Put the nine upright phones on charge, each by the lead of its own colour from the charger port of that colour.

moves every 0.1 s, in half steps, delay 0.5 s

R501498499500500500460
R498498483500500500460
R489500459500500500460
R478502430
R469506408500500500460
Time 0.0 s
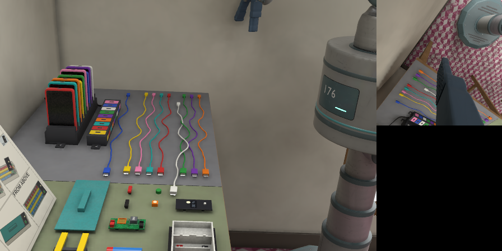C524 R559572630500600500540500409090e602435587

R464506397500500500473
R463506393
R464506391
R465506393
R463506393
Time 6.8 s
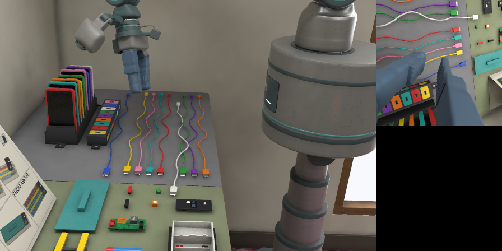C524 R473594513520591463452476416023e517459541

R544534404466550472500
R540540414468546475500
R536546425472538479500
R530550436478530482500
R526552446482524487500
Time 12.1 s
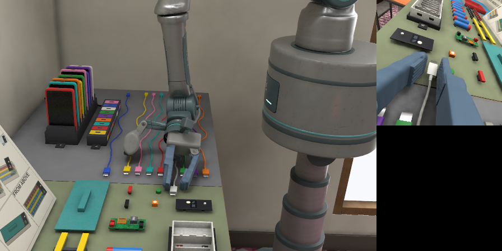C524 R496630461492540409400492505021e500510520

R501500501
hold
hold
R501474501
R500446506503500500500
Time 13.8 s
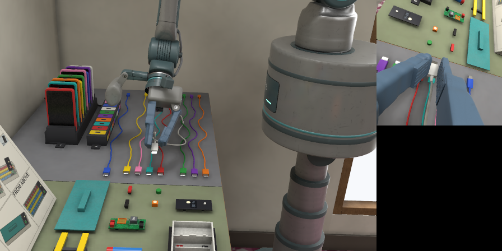C524 R482614483494574433400492499014e508474531

R440496562538500500500
R435506553531500501500
R432514544525500501500
R432522536521500502500
R435526528518500502500
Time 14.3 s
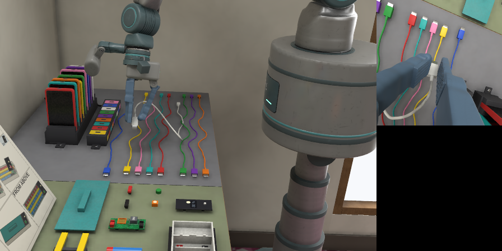C524 R468609505494595470400492495014e515463532

R446524521516500502500
R457518516513500502500
R476508509
hold
hold
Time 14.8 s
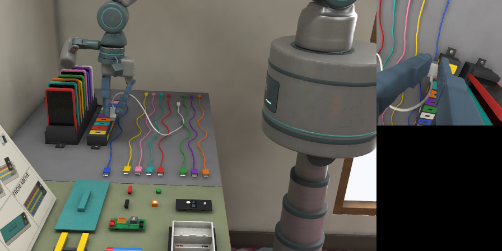C524 R449612518494600497400494493014e509473530

hold
hold
R503508500520498498500
R503514500540498498500
R500518497552498500500
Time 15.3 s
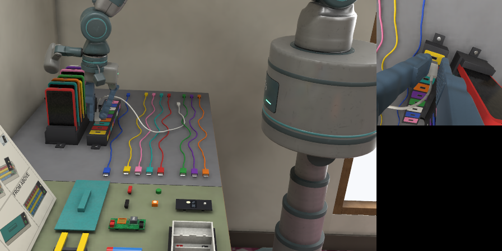C524 R441615520493600504400494492014e507478529

R500516497551500502500
R500514500541500503500
R500512500527500502500
R501512501513498502500
R503514503
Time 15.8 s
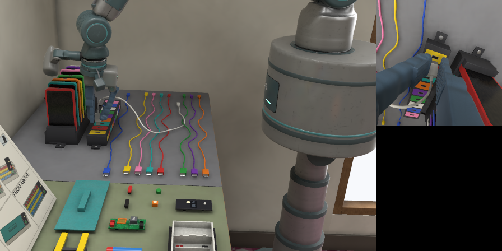C524 R442617520494598520401496491014e506484521

R503512503
R503510503497500500500
R501508501496500501500
R503510503493500501500
R503512503493500501500
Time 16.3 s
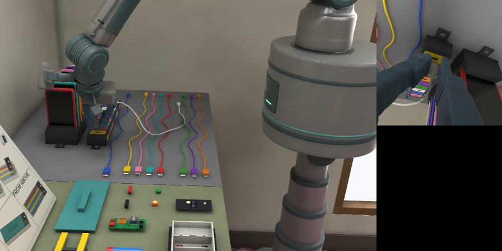C524 R441621519492589544401497489014e506492513

R503516503492500500500
hold
hold
hold
hold
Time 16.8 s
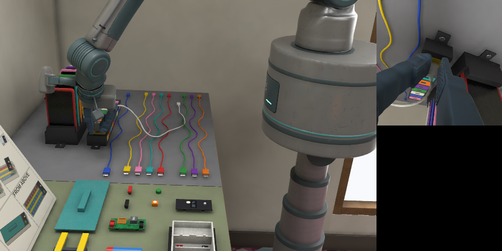C524 R441624520492590542401496489014e505493514

R503510503497500500511
hold
hold
hold
hold
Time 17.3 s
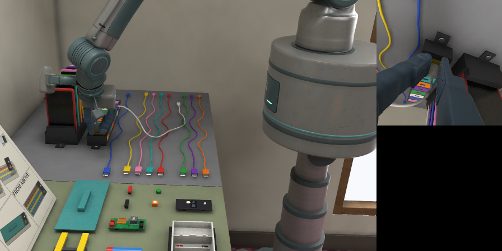C524 R441624520492591541401496489014e505494514

R500500492
R499492476499498499500
R501482460496484496500
R504474455490464490500
R507480466485444481500
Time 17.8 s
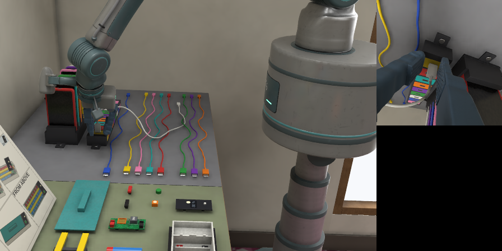C524 R441625520492591540401496489025e505494514

R506488480481432477500
R506494492480426475500
R504494493480426475500
R507494493480424475500
R507492496480424475500
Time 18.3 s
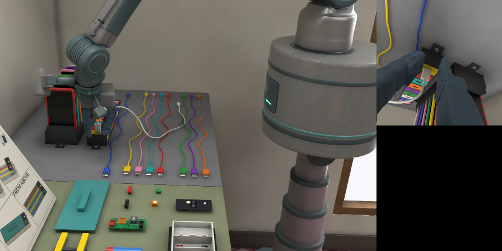C524 R441622511491594533406503467025e507490512

R509494497478424474500
R508496500478424474500
R510498502481422477500
R511498503484422480500
R510500505489420488500
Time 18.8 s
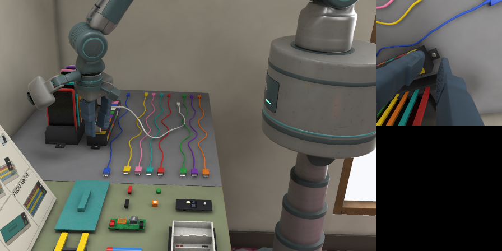C524 R442621508497599514443509419025e506486518

R505500506493420498500
R504500507494418505500
R507502507494418505500
R505504509494418505500
R507506510494418505500
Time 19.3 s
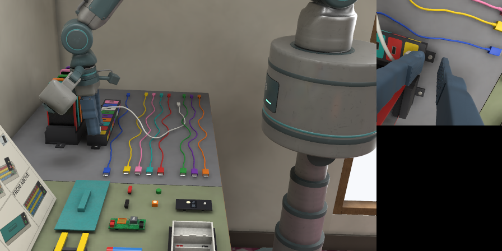C524 R444621508513599501509500400025e503490523

R504506510494418505500
R505504509494420505500
R505504509496426504500
R505502509496436504500
R505502506497450503500
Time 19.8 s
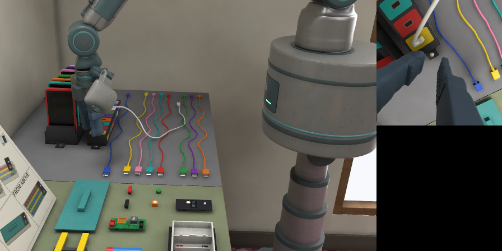C524 R445622510506600503578497437025e504487524

R504500504497464503500
R503500503499480501500
hold
hold
hold
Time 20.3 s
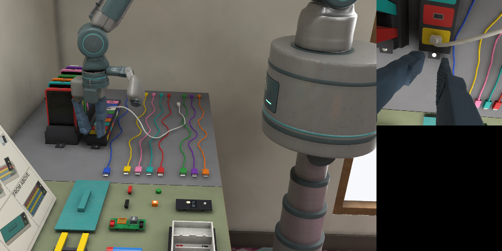C524 R446624512501600501600499494025e504485525

R502498520
R503500538
R501500545
R500500538
R498498527
R498498521
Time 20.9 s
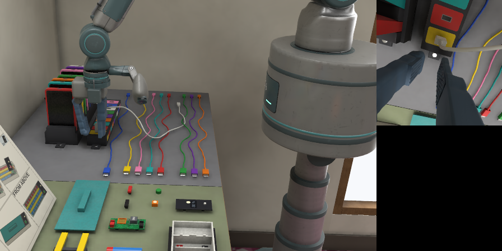C524 R446624512500600500600500503025e504485526

hold
hold
hold
R501498501500500500475
hold
